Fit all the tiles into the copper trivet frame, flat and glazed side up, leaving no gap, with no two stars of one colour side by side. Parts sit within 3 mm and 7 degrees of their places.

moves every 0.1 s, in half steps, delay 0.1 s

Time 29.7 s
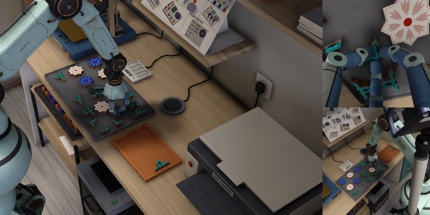C543 R465836605500600500528500596012t500486647i511507647m488507647e429698582

R500494500t500504498m505497497
R500488500
R500476500
R500466500
R500474500
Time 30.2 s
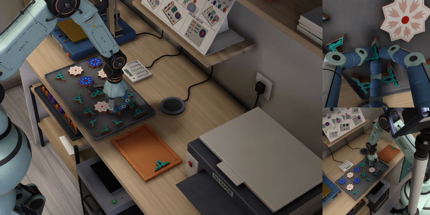C543 R465831605500600500528500596011t500486647i511506647m488506646e427694581

hold
hold
hold
R512492485500510500500
R530482468500524500500
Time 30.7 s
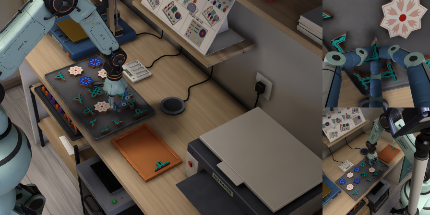C543 R466829604500600500531500595011t500486647i511506647m488506646e427693580

R552482443500540500500
R568488423500554500500
R583492409500564500500
R589496404500568500500
R589498401500570500500
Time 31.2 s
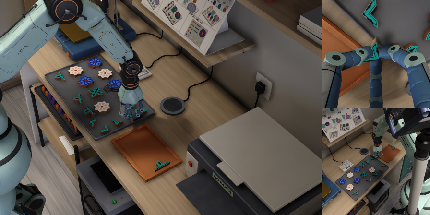C543 R486826583499600501574500568011t500486647i511506647m488506646e435695567

R588500402500568500500
R589502401498570501500
R589504401498570501500
R585510406499566498500
R577516415499558498500
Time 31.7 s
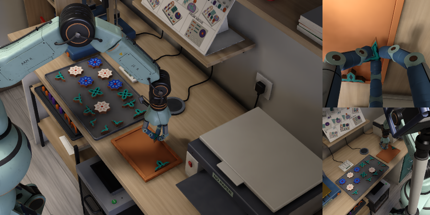C543 R510827557499600502600501509011t500486647i511506647m488506646e446706552

R557524437497544499500
R538530458499530498500
R518520480499514498500
hold
R498500501
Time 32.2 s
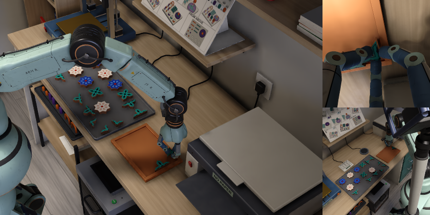C543 R519832547499600501599501485011t500486647i511506647m488506646e451716547

hold
Ri496496498m504497498
R501504502502500499500
R501510502i497497498m503498498
R502512499
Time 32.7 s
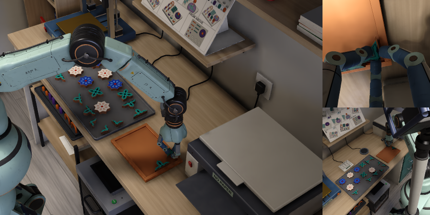C543 R519833547499600502599501485011t500486647i511506647m488506646e452716547

R502510499m503498499
R503506501
R504502502t500503499
R504502502
R504502502
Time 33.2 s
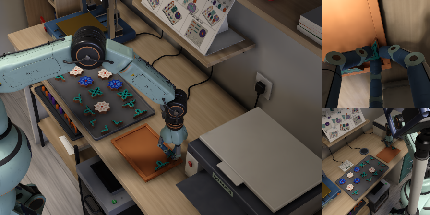C543 R520835547499600502599501485011t500486647i511506646m488506647e452718547

R503502501
Rt500504498i498498499
hold
hold
Rt500502499i499499499m502499499
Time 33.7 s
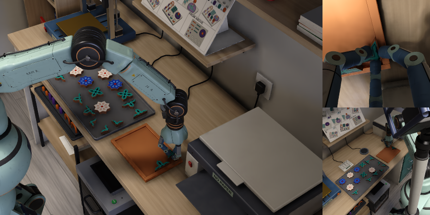C543 R520835547499600502599501485011t500486647i511506646m488506647e452718547

R500500500t500500501i499500500m500500501
Rt500498500i502501500m498501500
R503496501t500496500i504502500m496502500
R503482501
R498470504t500501500i501500500m500500499
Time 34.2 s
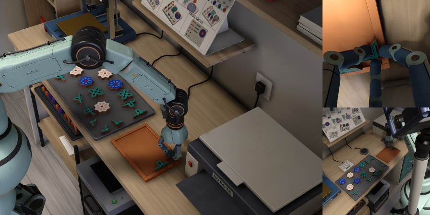C543 R521833547500600502599501485018t500482647i514507646m485507647e452717547

R489472516500496500500t500490500i509506500m491506500
R478480537500490500500t500484499i514509500m486509500
R462484565500482500500
R448486588500474500500m493505500
R439490603500470500500t500498500
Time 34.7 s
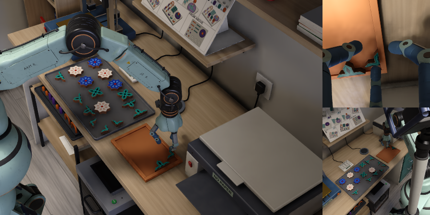C543 R513827561500600502600500498049t500467646i528516646m472516647e447708554

R433492613500468500500
R433496616500468500500i501501500
R434498615500468500500
R435498617501468502500
R434500618501468502500
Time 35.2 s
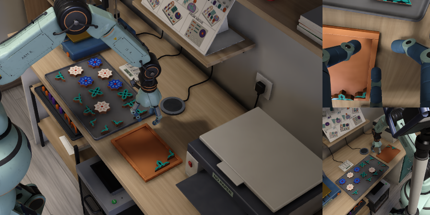C543 R494826592500600501596500528051t500466646i529517646m471516647e437700571

R433500616500468500500
R433500616500468500500
R433500616501468502500
R434500615501468502500
R434502618500466500500
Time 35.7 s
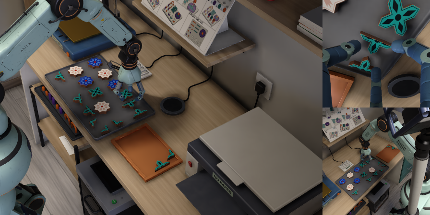C543 R475826623500600501583500556051t500466646i529517646m471516647e428700587

R434502618500466500500
R433504616500468500500
R435506612503470501500
R437510609503470501500
R445510597500472500500
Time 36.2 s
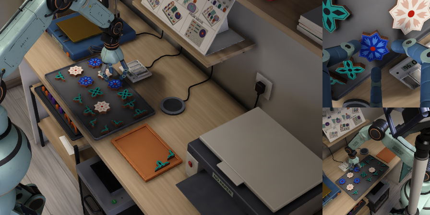C543 R457827654500600500563500578051t500466646i529517646m471516647e418706603

R457514575500478500500
R471516548503486501500
R487510522
hold
R500500500500500500500
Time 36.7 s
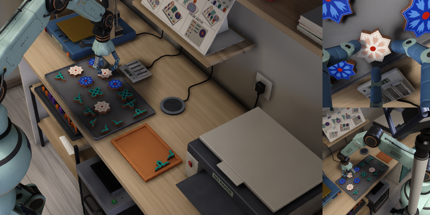C543 R450830666500600501553499585051t500466646i529517646m471516647e415711609

hold
hold
R500512500
R500522500
R500522500
